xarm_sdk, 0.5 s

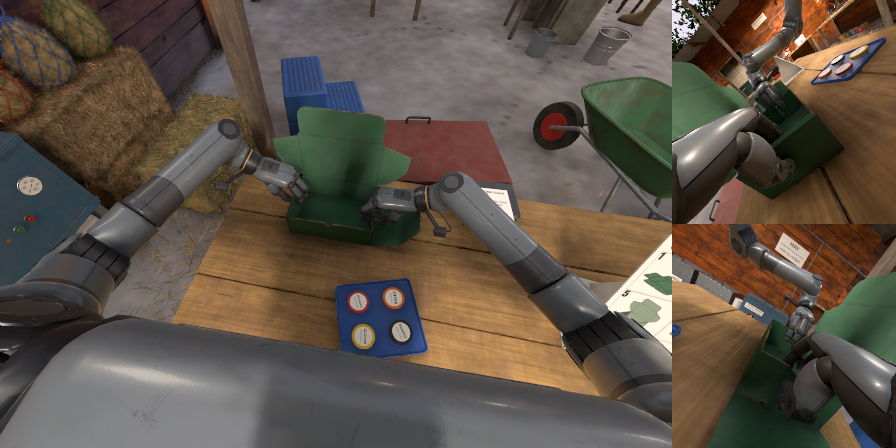R 492 -22 44, -7 44 -90, 14 89 43, 0, tips 16 37 106, 24 54 110, 6 45 63, -14 43 56. L 520 189 55, 2 -31 -95, 4 95 -31, 6, tips 18 -37 122, 25 -59 124, 6 -60 123, -14 -42 55. Base. Head 9 59. Camera 109 12 636, 51 8 -85, 15 -99 0
right.set_servo_cartesian([492.0, -21.5, 43.7, 154.5, -7.3, 174.2])
right.set_gripper_position(0)
right.move_thumb(16.3, 37.4, 106.0)
right.move_index(24.5, 53.6, 110.0)
right.move_middle(5.6, 44.9, 63.5)
right.move_ring(-13.6, 43.5, 55.7)
left.set_servo_cartesian([519.9, 189.5, 54.5, -162.0, 2.0, 178.0])
left.set_gripper_position(53)
left.move_thumb(18.3, -37.1, 121.9)
left.move_index(24.6, -59.2, 124.0)
left.move_middle(5.6, -60.0, 123.1)
left.move_ring(-13.5, -42.3, 54.7)
base.move(0.0, 0.0, 0.0)
head.move(8.8, 59.0)

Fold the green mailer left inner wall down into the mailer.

right.set_servo_cartesian([492.1, -23.7, 29.7, 154.8, -9.0, 174.3])
right.set_gripper_position(1)
right.move_thumb(17.5, 40.3, 105.9)
right.move_index(23.5, 46.5, 106.0)
right.move_middle(5.6, 44.4, 64.1)
right.move_ring(-13.5, 43.1, 56.2)
left.set_servo_cartesian([520.8, 188.2, 54.5, -154.1, -0.2, 177.9])
left.set_gripper_position(5)
left.move_thumb(17.9, -43.5, 120.0)
left.move_index(24.5, -55.0, 122.6)
left.move_middle(5.6, -58.2, 122.3)
left.move_ring(-13.6, -43.0, 56.8)
base.move(0.0, 0.0, -0.2)
